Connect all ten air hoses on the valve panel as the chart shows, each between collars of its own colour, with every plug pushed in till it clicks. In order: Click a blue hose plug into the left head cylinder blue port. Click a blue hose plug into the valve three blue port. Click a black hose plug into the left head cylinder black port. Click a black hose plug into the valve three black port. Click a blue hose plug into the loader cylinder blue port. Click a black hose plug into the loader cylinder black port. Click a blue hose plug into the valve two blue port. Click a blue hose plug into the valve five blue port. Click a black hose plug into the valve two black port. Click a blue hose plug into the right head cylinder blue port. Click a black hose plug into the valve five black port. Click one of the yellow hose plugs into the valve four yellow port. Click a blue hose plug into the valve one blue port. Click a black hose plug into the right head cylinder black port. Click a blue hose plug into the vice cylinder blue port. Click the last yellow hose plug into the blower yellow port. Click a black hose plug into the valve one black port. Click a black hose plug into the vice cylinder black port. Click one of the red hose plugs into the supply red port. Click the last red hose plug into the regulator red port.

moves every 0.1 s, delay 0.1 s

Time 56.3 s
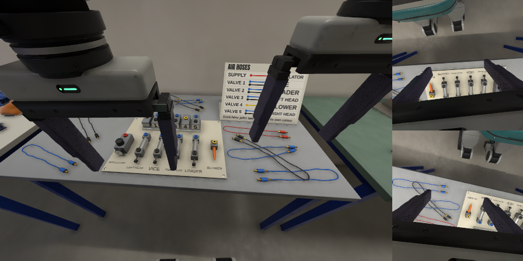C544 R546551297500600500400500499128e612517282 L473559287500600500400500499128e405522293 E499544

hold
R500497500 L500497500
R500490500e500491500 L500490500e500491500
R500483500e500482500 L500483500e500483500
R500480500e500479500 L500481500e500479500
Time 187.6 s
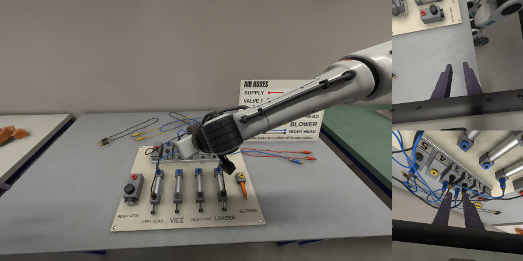C544 R495594334473580554417510445027e583507295 L385586282534594499501498400027e365543211 E499544

R553474503489496479500
R558481504488495480500
R562489505487496480500
R563496505487496480500e513499492
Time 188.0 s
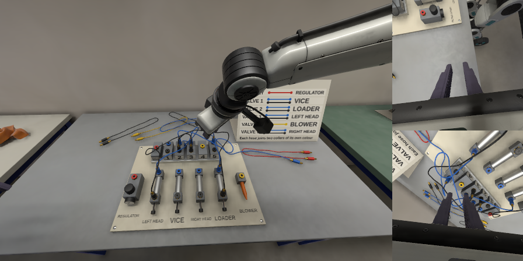C544 R519584335496592539426523437027e592502287 L385586282534594499501498400027e364543211 E499544

R564502505487495481500e510501495
R565505505486495481500e508504498
R565510504485495482500e505508502
R563514504485495483500e503510505
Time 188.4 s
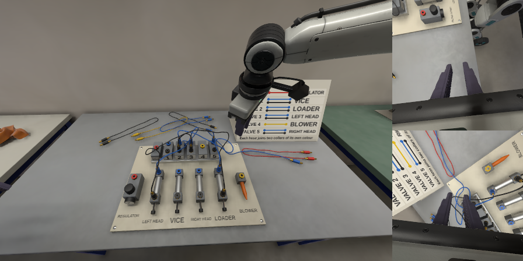C544 R547585337520596519439528426027e597503286 L385586282534594499501498400027e364543211 E499544

R562517504484495483500e500512508
R561520504484496483500e498517511
R559524504484496484500e500526514
R556528504483496485500
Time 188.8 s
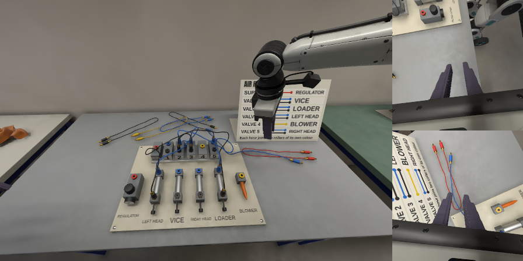C544 R577594339545589496452520414027e597511290 L385586282534594499501498400027e365543211 E499544

R552533503482496485500
R546536502482496486500
R536536502484496488500
R527534502488497491500e487538515
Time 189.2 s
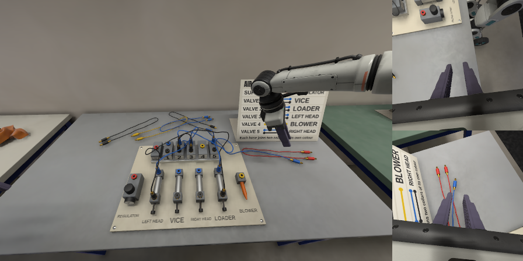C544 R596607339560577478459506409027e592525298 L385586282534594499501498400027e365543211 E499544

R516526501492498494500
R508517500496499497500
R502507500
R500502500
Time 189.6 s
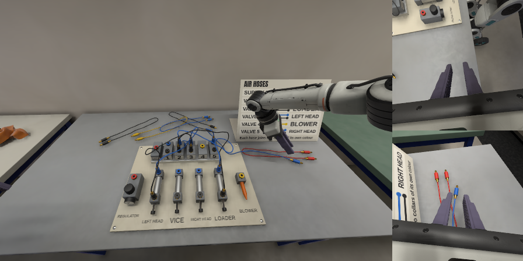C544 R602617339566569471461498408027e589534301 L385586282534594499501498400027e365543211 E499544

hold
hold
R505505499
R511510497
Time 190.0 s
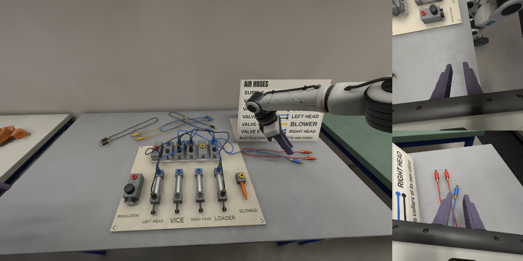C544 R603619339566570471461499408027e589535301 L385586282534594499501498400027e365543211 E499544

R517515494501501500500e515512495
R520517493e519513492
R519518493501501501500
R515517495
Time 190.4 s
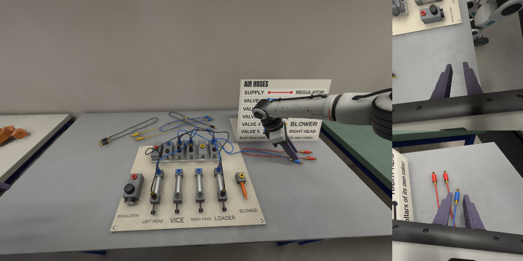C544 R610625337565570471460500408027e596540298 L385586282534594499501498400027e364543211 E499544

R509515497501501500500
R505512499
R502509499e502510499
R501506499e504508497
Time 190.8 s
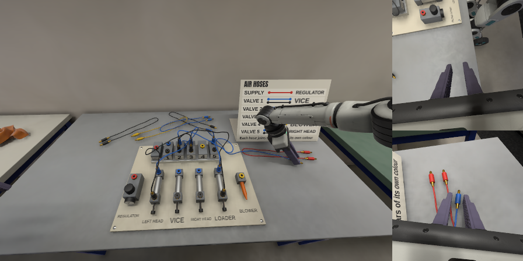C544 R613630336565570471459501409027e597543298 L385586282534594499501498400027e365543211 E499544

Re503504498
R501505499500500501473
hold
hold
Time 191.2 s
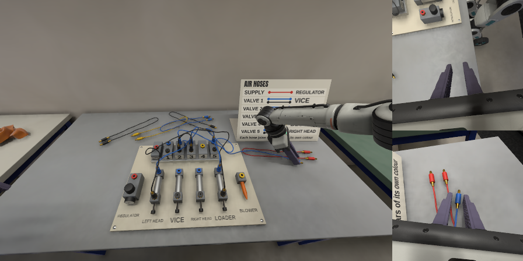C544 R614630336565570472459502409013e598544297 L385586282534594499501498400027e365543211 E499544

R500505498
hold
hold
R500497499499500500500
R500488500500500500500
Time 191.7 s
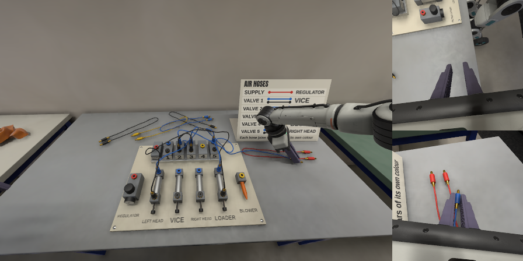C544 R614629336565570472459502409013e598543297 L385586282534594499501498400027e365543211 E499544

R498474501501500503500
R493463500500499506500
R485457497499499511500
R476455495498499515500
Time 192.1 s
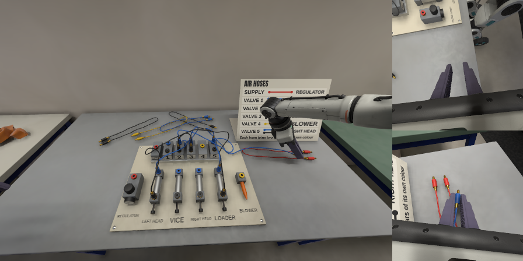C544 R611617336561575473460500408013e604534293 L385586282534594499501498400027e364543211 E499544

R466456494498498519500e513474486
R458459493499497521500e511477487
R451464492500497522500e509484489
R446470491500497523500e507490491
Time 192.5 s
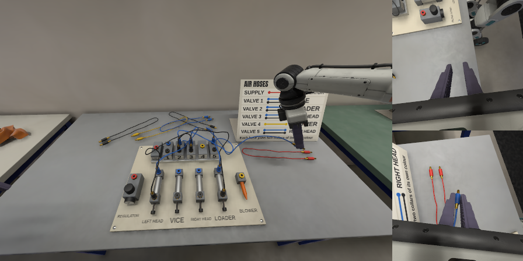C544 R595599333537589475466488407013e610525287 L385586282534594499501498400027e365543211 E499544

R441477490500497523500e505495494
R438482490501496523500e505498495
R436488489502496524500e505502496
R434493489503496524500e505505497
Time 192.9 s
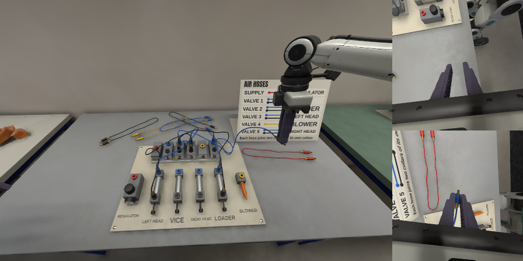C544 R569589329506597479478480404013e612524284 L385586282534594499501498400027e365543211 E499544

R434499489504496523500e505509498
R434503490505496524500e505512499
R434508490506496524500e506517499
R436512490506497524500e505519500
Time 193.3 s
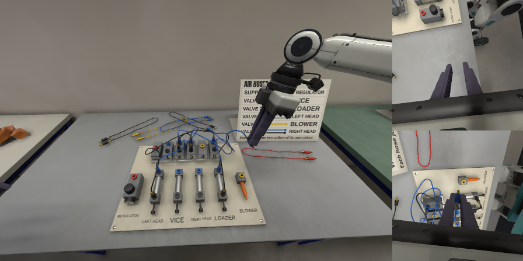C544 R540588324474595485491482402013e614528284 L385586282534594499501498400027e365543211 E499544

R439519490507497524500
R443525491508497524500
R452531493508497522500
R462536495507498519500
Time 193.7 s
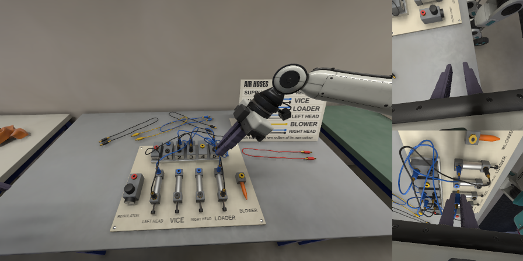C544 R514597320443582493502492400013e615540284 L385586282534594499501498400027e364543211 E499544

R475536496506499514500e502528497
R487532498504500508500e502518497
R495524499
R499515499500500501500
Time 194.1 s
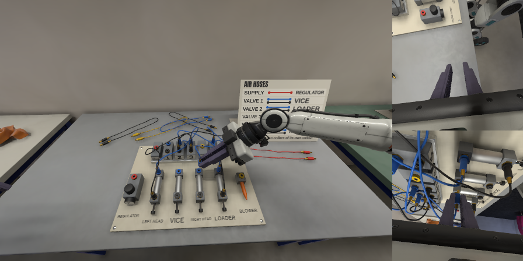C544 R505611319430572497504500400013e616550284 L385586282534594499501498400027e364543211 E499544

R500508500
hold
hold
hold
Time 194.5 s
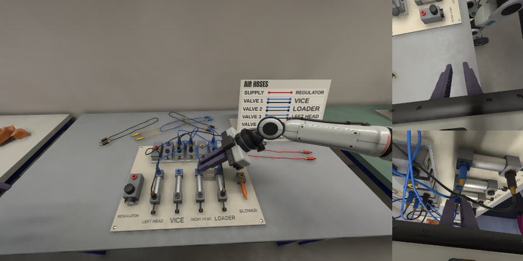C544 R505614319430571497504500400013e615551283 L385586282534594499501498400027e364543211 E499544

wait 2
R499502500
R499505500
R500506500
R500505500
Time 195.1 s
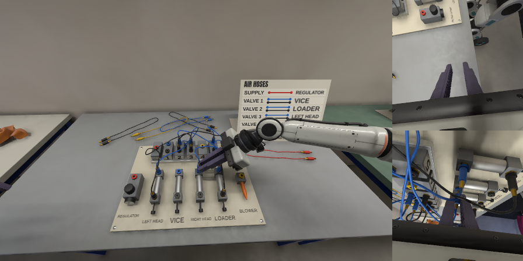C544 R504616319430571497504500400013e615552284 L385586282534594499501498400027e364543211 E499544

R500506500
R500508500
R500508500
R501509499
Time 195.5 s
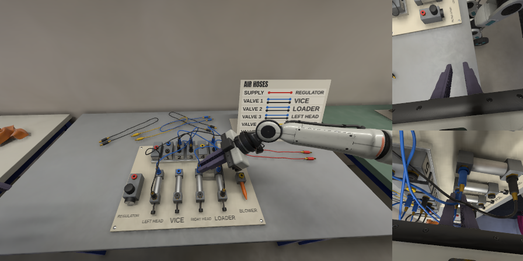C544 R504617319429570497504500400013e615553284 L385586282534594499501499400027e364543211 E499544

R501511499
R501513499
R501513500
R501513500
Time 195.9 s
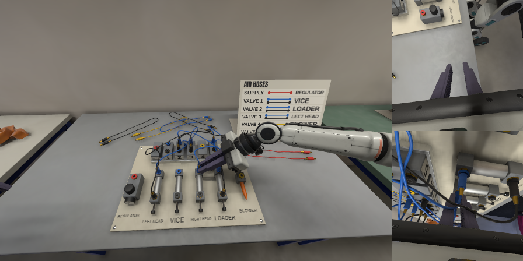C544 R504618319428570497504501400013e615554283 L385586282534594499501499400027e364543211 E499544

R500500501500500500500
R501499500500500498500
R500499500
hold
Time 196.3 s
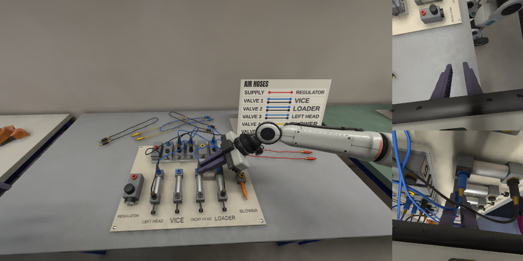C544 R504619319429571497504501400013e615554283 L385586282534594499501498400027e365543211 E499544

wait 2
R501500500500500500514
hold
R501500500500501499500
hold
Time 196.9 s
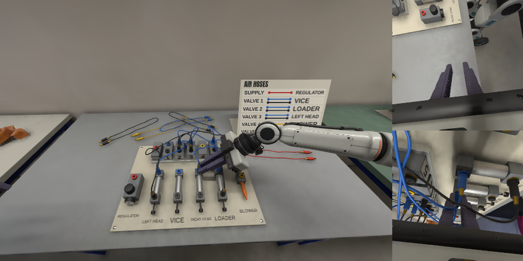C544 R505619319430571498504501400027e615553283 L385586282534594499501498400027e364543211 E499544

hold
R503496499 L501497499
R506491499 L503492498
R511484500 L507484496
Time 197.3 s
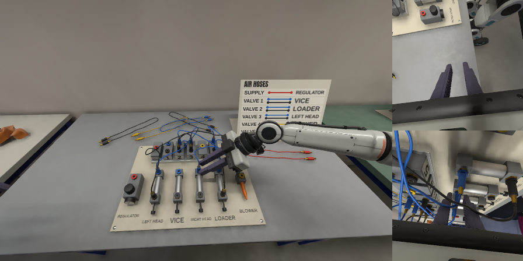C544 R506617319430571498503501400027e616552282 L386585282534594499501499400027e365543211 E499544

R516476500 L509477495
R514468499 L511473494
R510464496e508484492 L511474494
R504460494e505482495 L508480496
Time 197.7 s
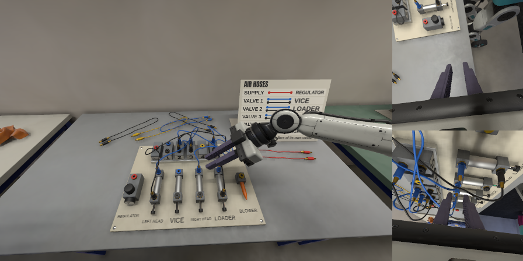C544 R512603318430571498503501400027e621547278 L390574279534594499501499400027e364543212 E499544

R500458492e504482497 L505486497
R498457492e501483498 L503493498
R498457492e501484498
R498458492e501485498
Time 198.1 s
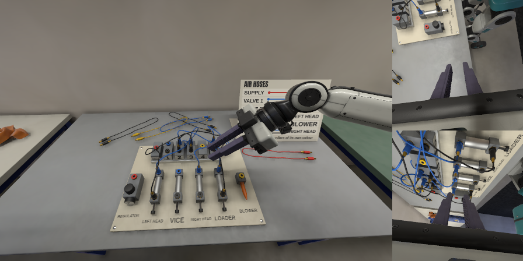C544 R512584315430571498503501400027e622539276 L392570279534594499501499400027e364543214 E499544

R499460493e498485500 L500500500
R499469495e500488499
R499480496
R499490498
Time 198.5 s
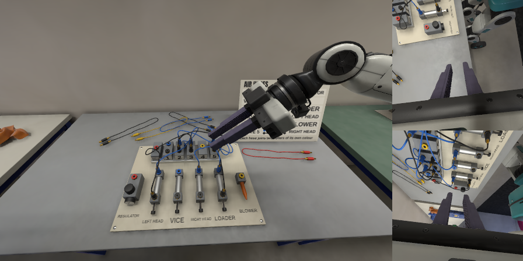C544 R511570312430571498503501400027e622534276 L392570279534594499501498400027e364543214 E499544

R499496500 L500500500
hold
hold
hold
B500500496
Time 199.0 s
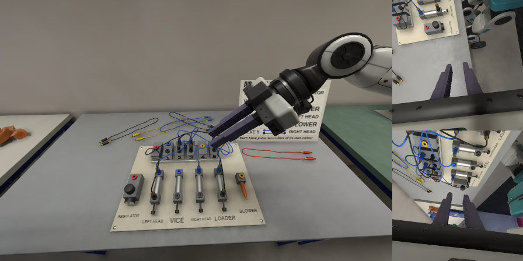C544 R511569312430571498503501400027e622534276 L392570279534594499501498400027e364543214 E499544

B500500489
B499500480
R501500500 B499500470
B499500461
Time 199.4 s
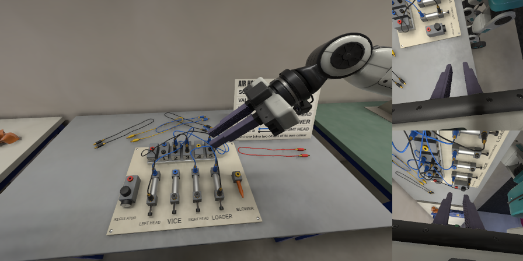C544 R511569312430571498503501400027e622534276 L392570279534594499501498400027e364543214 E499544

L501500501 B498500454
B498500447
R501500499 B498500440
B498500434
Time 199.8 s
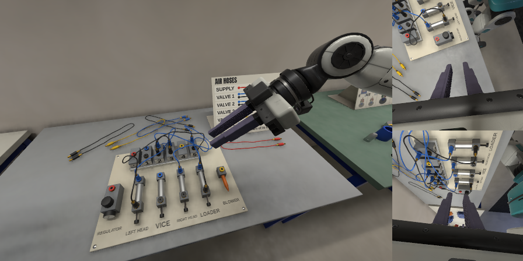C544 R511569312430571498503501400027e622534276 L392570279534594499501498400027e364543214 E499544

B498500429
B497500426
L500500501 B497500424
B497501422
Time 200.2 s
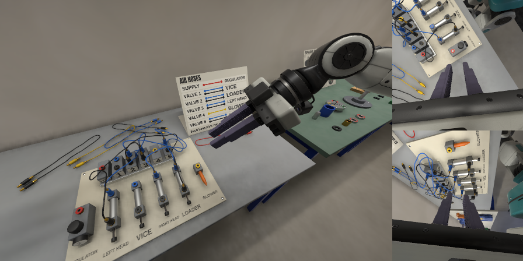C544 R511569312430571498503501400027e622534275 L392570279534594499501498400027e364543214 E499544

B498501421
B498500422
B497500424
B497500427
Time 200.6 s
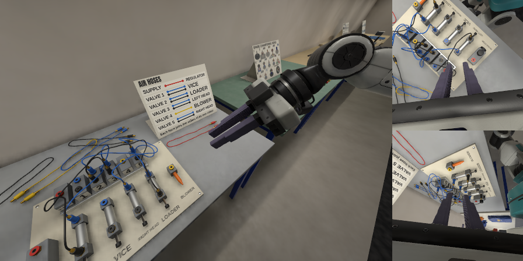C544 R511569312430571498503501400027e622534275 L392570279534594498501498400027e364543214 E499544

B498500431
B498500436
L500500500 B498500442
B498500449
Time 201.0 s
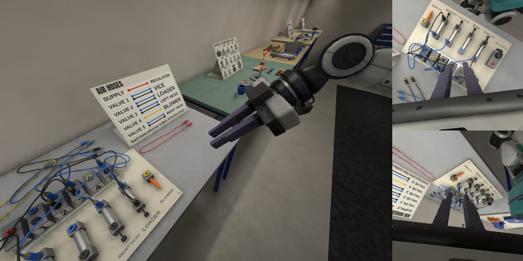C544 R511569312430571498503501400027e621534278 L392570279534594498501498400027e364543212 E499544

B499500456
B499500464
B499500472
R499500500 L499500499 B499500482
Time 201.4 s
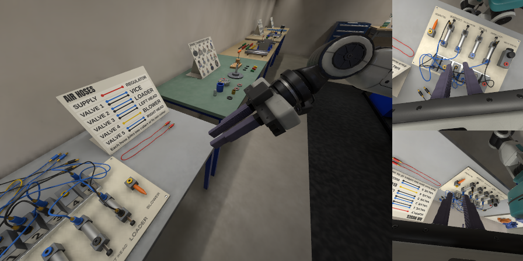C544 R511569312430571498503501400027e622534275 L392570279534594499501498400027e364543214 E499544

B500500491
L499500499
hold
hold
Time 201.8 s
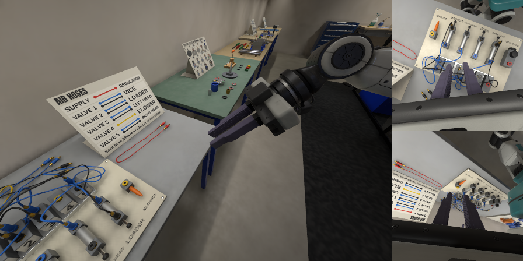C544 R511569312430571498503501400027e622534276 L392570279534594499501498400027e364543214 E499544

hold
R501500500 L499499501
R504501499497504499500 L497494503501498499500
R510502497492508498500 L493488506501496498500
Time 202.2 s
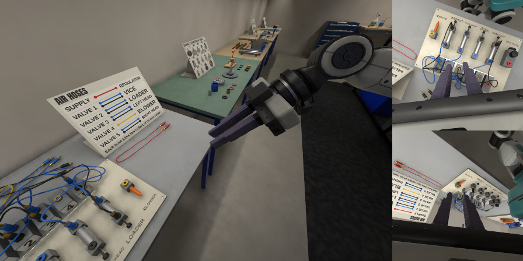C544 R512569312430572498501499400027e623534275 L391569279535594500502499400027e364543214 E499544

R519503495487514497500 L484486514502493496500
R527505493482519496500 L475488522503490495500
R533506491479523495500 L468499527504489494500
R538507490477526495500 L464512531504488493500
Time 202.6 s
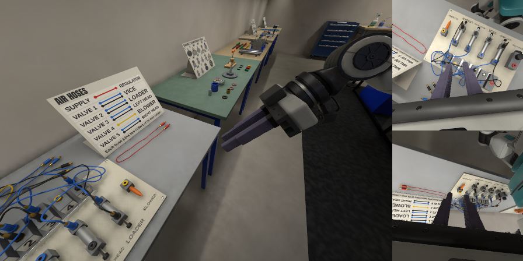C544 R523571309434575499472474407027e628534267 L381565288542590509516502401027e363542218 E499544

R541507489477527494500 L463524531504488493500
R542507489477528494500 L465534529504488493500
R542508488478528494500 L468540527504489493500
R543508488478528494500 L470544525503489494500
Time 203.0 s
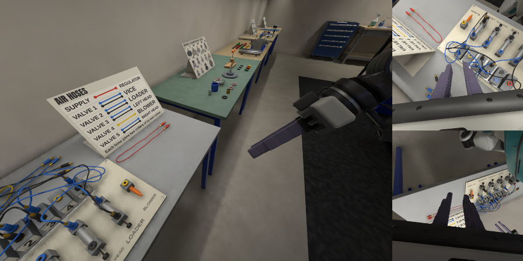C544 R544575303440580499432449447027e635536252 L364580302551583522535504406027e363541221 E499544

R544508489479529494500 L473547523503489494500
R544508489479529494500 L476549521503489493500
R544508489480529495500 L479550518503490493500
R545508489481530494500 L482551515503490493500
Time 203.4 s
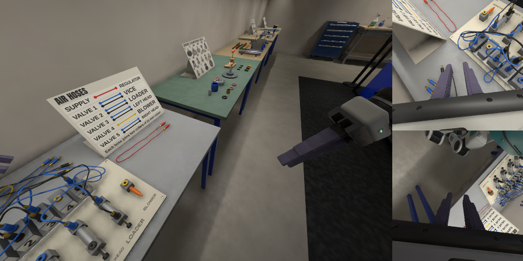C544 R562578299445584500416445494027e638540238 L355599310556576532547502412027e363542229 E499544

R545508488481531494500 L486548511502491494500
R544508489481531494500 L489542507501493495500
R544508489482531494500e499508479 L494529504501496498500
R544508489483531494500e499509480 L497518502501498500500
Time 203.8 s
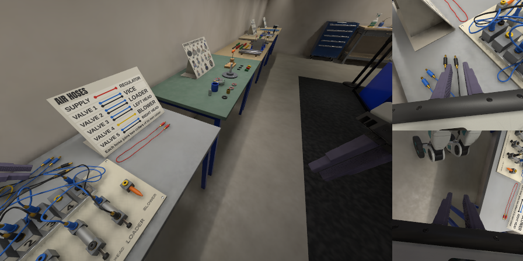C544 R581581293452588500423458548027e639543226 L351616314559571539556500417027e364547238 E499544

R544507489484532494500e498507481 L499508500500499500500
R542507490484532495500e498504482
R540507490485532495500e498503484
R539507490485532494500e498504487
